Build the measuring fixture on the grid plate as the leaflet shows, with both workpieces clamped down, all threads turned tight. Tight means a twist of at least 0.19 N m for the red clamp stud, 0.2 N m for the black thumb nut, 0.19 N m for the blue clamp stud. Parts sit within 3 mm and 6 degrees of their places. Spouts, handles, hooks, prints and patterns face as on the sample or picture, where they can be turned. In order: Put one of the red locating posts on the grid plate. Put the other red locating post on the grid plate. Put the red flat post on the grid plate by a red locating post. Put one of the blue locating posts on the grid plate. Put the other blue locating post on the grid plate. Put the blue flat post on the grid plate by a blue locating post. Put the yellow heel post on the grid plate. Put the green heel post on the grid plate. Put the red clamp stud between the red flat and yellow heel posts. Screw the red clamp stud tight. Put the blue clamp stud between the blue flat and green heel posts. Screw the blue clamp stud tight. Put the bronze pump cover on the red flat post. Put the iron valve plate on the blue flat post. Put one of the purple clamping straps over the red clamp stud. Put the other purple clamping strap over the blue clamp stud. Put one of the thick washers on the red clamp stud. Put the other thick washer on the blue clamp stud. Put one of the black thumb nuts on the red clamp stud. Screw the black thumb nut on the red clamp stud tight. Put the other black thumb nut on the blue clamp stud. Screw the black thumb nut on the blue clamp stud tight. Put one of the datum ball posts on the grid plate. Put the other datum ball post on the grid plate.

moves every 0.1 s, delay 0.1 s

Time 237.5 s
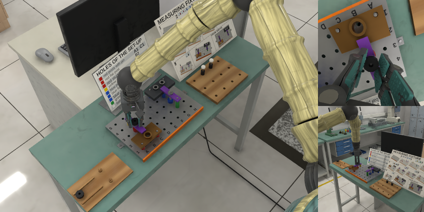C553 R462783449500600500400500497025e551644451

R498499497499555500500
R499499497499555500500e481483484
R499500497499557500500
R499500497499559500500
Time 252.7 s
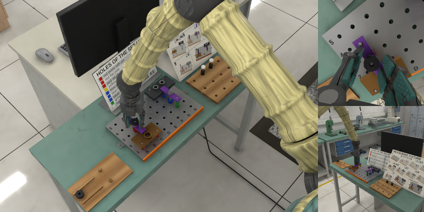C553 R462783448500600501600500502040e512622415

R501499500500442500500e528507530
R501499500500442500500
R500500499500442501500
R499500498500443501500
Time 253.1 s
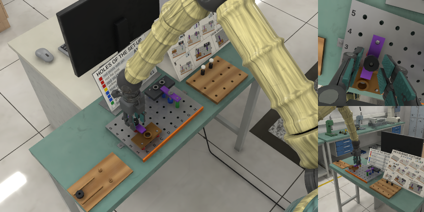C553 R462783449500600501561499579040e524625427

R499499498500443500500
R501499500500443500500e529518527
R501500500500443501500
R500500500500443501500
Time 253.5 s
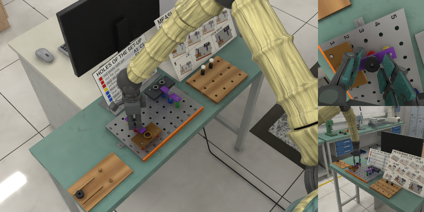C553 R462783449500600500478500598040e536631439

R499499499501444500500e522519520
R500500499501445500500
R500500499500446501500
R500499500500446501500
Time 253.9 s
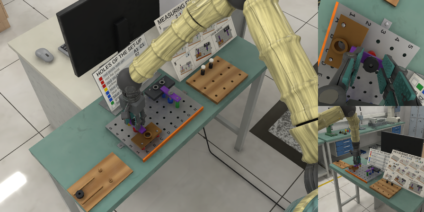C553 R462783448500600500412500547040e546639448

R500500500501447500500e515517512
R500500499501450500500
R500500499500458500500
R499499499500470500460
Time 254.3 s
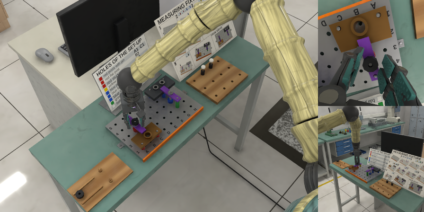C553 R462783449500600500404500473040e552646453

R499499499500486500500
hold
hold
hold
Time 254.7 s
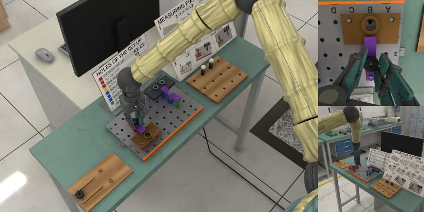C553 R462783449501600500411501454025e554648454

hold
R499500498500513501500e500500500
R499500498500534501500
R499500498499548500500
R499500498499553500500e487486490
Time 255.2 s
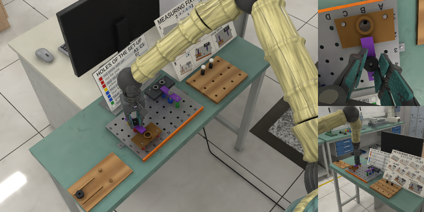C553 R462783449500600501403500476025e553647453

R499500498499554500500
R499500498499555500500e484484487
R499500497500556500500
R499500497500557500500e479482482
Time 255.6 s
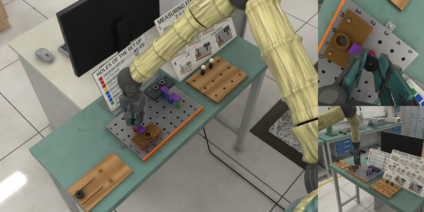C553 R462783449500600500416500553025e547640448

R500500497499559499500
R500500497499559499500
R500501497499560499500
R500501497499559499500e473485476
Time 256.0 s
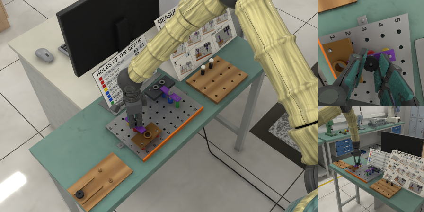C553 R462783449500600501486499599025e537631439

R500501497499560499500
R500501497499560499500
R500501497499559499500e474491474
R500501498500560500500
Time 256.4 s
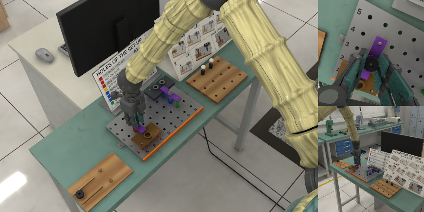C553 R462783449500600501568500573024e525625428

R500501498500560500500
R500501498499560499500e474496474
R500501498499559499500
R500501498500560499500
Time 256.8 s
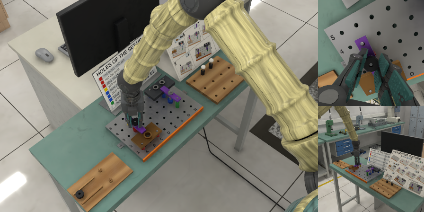C553 R462783449500600500600500494024e514622417

R500502498500558499500e476501474
R501502499500551499500
R501502499500540499500
R500501498500523499500
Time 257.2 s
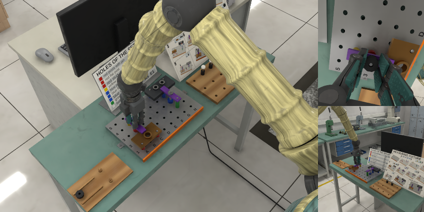C553 R462783449500600500562501422024e505621407

R501501499500509499500
hold
hold
R501501499499501500515
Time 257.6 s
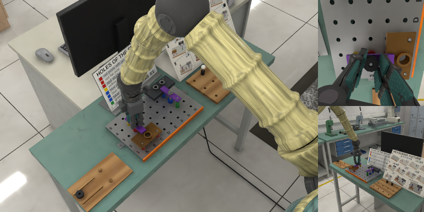C553 R462783449500600501545501411024e502622403

hold
hold
hold
R500500499501488500500
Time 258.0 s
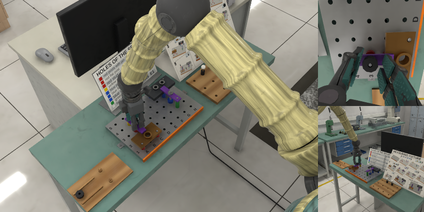C553 R462783449500600500545500411040e502622404

R500500499501466500500
R500499500500451500500
R500499501500447500500e522501526
R499500499500446500500
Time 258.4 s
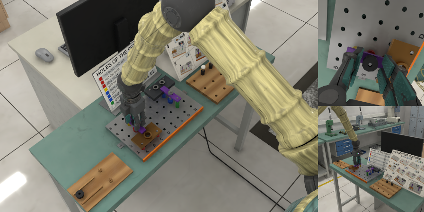C553 R462783448500600500579500438040e506621409

R499499498500446500500
R499499499500447500500
R500499500500448500500e524506526
R500499500500446500500
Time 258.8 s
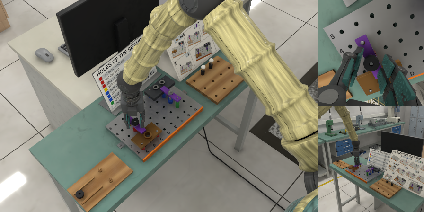C553 R462784448500600500599500515040e516623419

R501500500500447501500
R501500500500447501500
R500499499500447500500e526512526
R499499498501447500500
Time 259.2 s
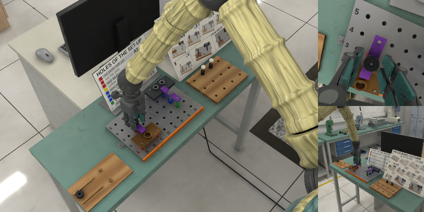C553 R463784449500600500556500583040e527626430

R499500499501447501500e525516524
R500500499500447500500
R501499500500448500500
R500499499500448501500
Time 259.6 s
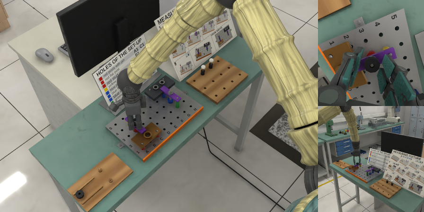C553 R462784448500600501478499597040e538633441

R500500499500447500500e521519519
R500500500501451500500
R499500500500459501500
R500500499500472500460e511512509
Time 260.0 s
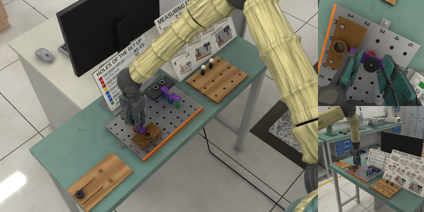C553 R462783449500600501416500554040e547640448

R501499499500488500500
hold
R500499498500500500500
R499499498500512500500
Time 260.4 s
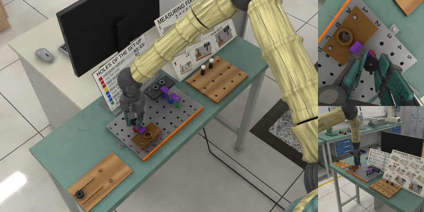C553 R462784449500600500405500531025e550643451

R499499498500534500500
R499499497500549500500
R500500497500553500500e481483484
R500500497499553500500
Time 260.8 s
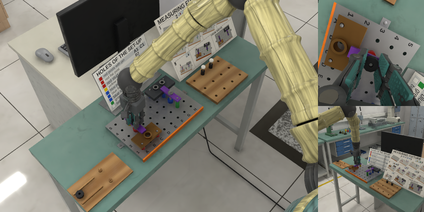C553 R462784449500600501426499567025e545639447

R500500497499553500500
R500500497499554499500
R500500497499554499500e475485478
R500500497499554499500
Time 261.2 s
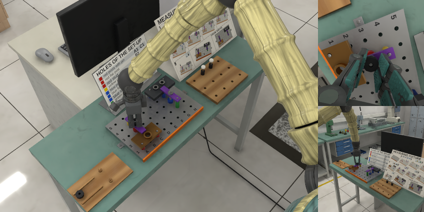C553 R462784449499600501496499600024e536631439

R500500497499554499500
R500500497499555499500e475489476
R500501497500555499500
R500501498500555500500
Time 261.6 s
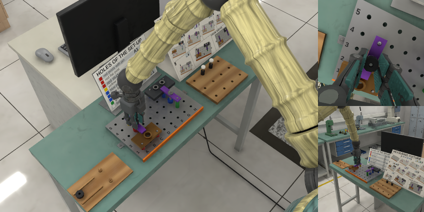C553 R462784449500600500569500572024e525626429

R500501498500554500500
R500501498499555499500e477496476
R500501498499555499500
R500501498500556500500
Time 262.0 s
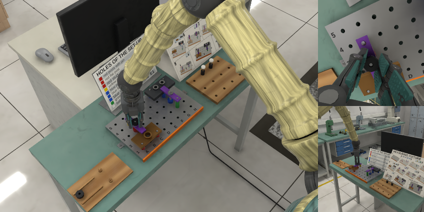C553 R462783449500600500600500501025e515622418

R501501499500555499500e478499476
R501501499500552499500
R501501499500544500500
R501501499500532500500
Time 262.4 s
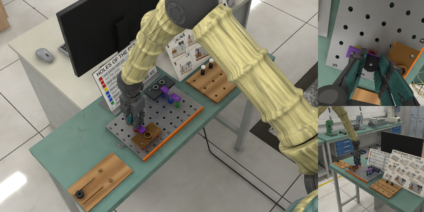C553 R462783449500600500571500430025e506622409

R501501499500520499500
R501501499500511499500
hold
hold
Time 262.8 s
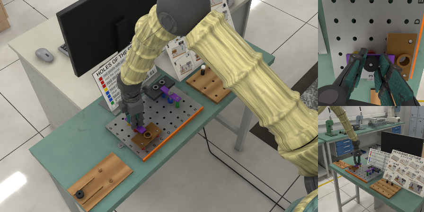C553 R462783449500600500548500412025e502622404

R501501499500504500515
hold
hold
hold
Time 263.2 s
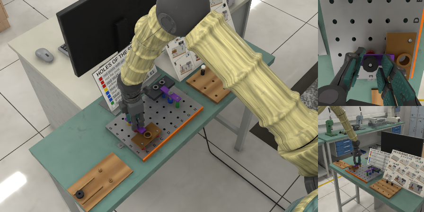C553 R462784448500600500546500411041e502622404

R500495500
R500488499
R496481494500496500500
R490478486500489500500
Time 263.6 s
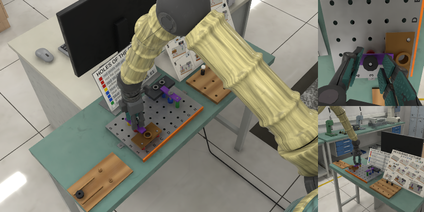C553 R462782449500600500545500411040e503620403

R482483475500481500500e503487489
R475492464500472500500
R471499459500467500500
R470504457500465500500
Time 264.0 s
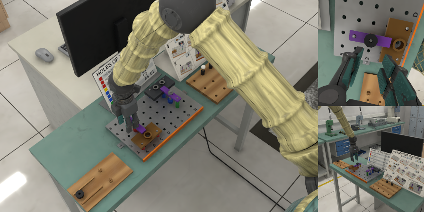C553 R455775438500600501568500427040e503615398

R470507456500465500500
R471508457500466500500
R470509457500466500500e488510494
R470510457499466500500e488512496
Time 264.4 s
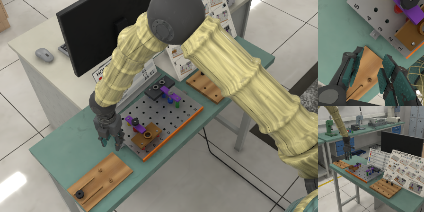C553 R442777419500600501596500472040e497617391

R470511456499465501500e486514493
R470512457500466501500e485515491
R471512457500466501500
R470512458500466501500
